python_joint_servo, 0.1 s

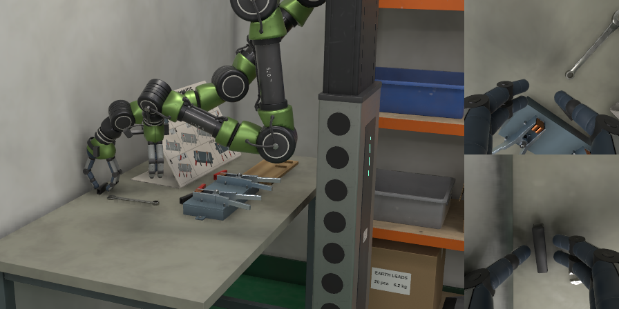R joints -36 34 48 -22 -47 -145, 621 129 823, 0 0 -100, -98 -18 0, 28, tips 0 -23 145, 12 22 146, -12 22 147. L joints 14 -15 129 38 -97 120, 379 229 929, 0 0 -100, 55 -83 0, 32, tips 0 25 145, 12 -24 147, -12 -24 147. Torso joints 676. Base. Camera -585 1971 1549, 37 -89 -28, -92 -39 0
right.servo_j([-0.622, 0.599, 0.838, -0.386, -0.824, -2.526])
right.gripper.move(0.028)
right.move_thumb(0.000, -0.023, 0.145)
right.move_index(0.012, 0.022, 0.146)
right.move_middle(-0.012, 0.022, 0.147)
left.servo_j([0.249, -0.261, 2.258, 0.656, -1.696, 2.093])
left.gripper.move(0.032)
left.move_thumb(0.000, 0.025, 0.145)
left.move_index(0.012, -0.024, 0.147)
left.move_middle(-0.012, -0.024, 0.147)
torso.move(0.676)
base.move(0.000, 0.000, 0.000)

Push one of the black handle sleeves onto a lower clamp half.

right.servo_j([-0.619, 0.603, 0.825, -0.382, -0.813, -2.524])
right.move_thumb(0.000, -0.024, 0.145)
right.move_index(0.012, 0.023, 0.146)
right.move_middle(-0.012, 0.022, 0.146)
